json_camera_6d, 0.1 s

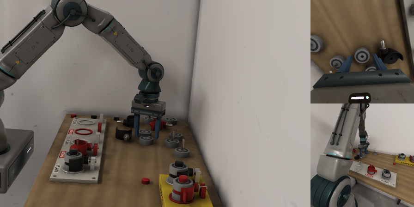R -30 107 1652, -7 97 24, -95 -15 29, 63. Camera 543, 8 -97 -24
{"arm": {"position": [-0.030, 0.107, 1.652], "rotation": [-0.317, 0.210, -0.925, -0.946, -0.145, 0.291], "gripper": 0.063}}

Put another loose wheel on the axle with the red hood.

{"arm": {"position": [-0.031, 0.113, 1.654], "rotation": [-0.317, 0.211, -0.925, -0.946, -0.143, 0.291], "gripper": 0.063}}
